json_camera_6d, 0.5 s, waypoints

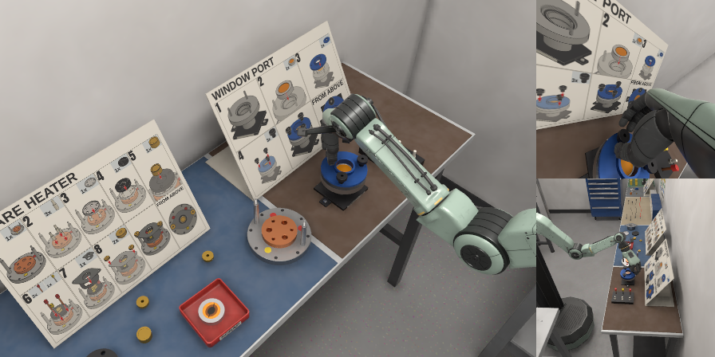R 153 -67 1252, 1 65 76, 4 -76 65, 32, tips 18 30 148, 31 81 150, 8 82 149, -13 50 72. Camera 1899, 0 -65 -76
{"arm": {"position": [0.153, -0.067, 1.252], "rotation": [-0.999, -0.028, 0.031, 0.041, -0.760, 0.648], "gripper": 0.032, "thumb": [0.018, 0.030, 0.148], "index": [0.031, 0.081, 0.150], "middle": [0.008, 0.082, 0.149], "ring": [-0.013, 0.050, 0.072]}}

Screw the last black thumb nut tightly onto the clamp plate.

{"arm": {"position": [0.156, -0.067, 1.252], "rotation": [-0.997, -0.055, 0.053, 0.077, -0.759, 0.647], "gripper": 0.003, "thumb": [0.020, 0.042, 0.148], "index": [0.031, 0.070, 0.150], "middle": [0.008, 0.071, 0.150], "ring": [-0.013, 0.048, 0.080]}}
